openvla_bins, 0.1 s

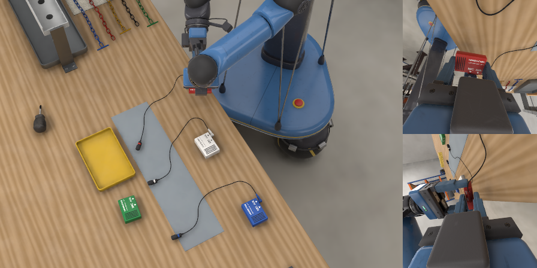R -11 -175 1763, 1 100 -8, -3 8 100, 20. L -3 -144 1750, -3 7 100, -100 0 -3, 64. Camera 1498, -1 -51 -86

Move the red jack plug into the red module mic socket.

128 126 128 128 128 128 53 128 128 128 128 128 128 147
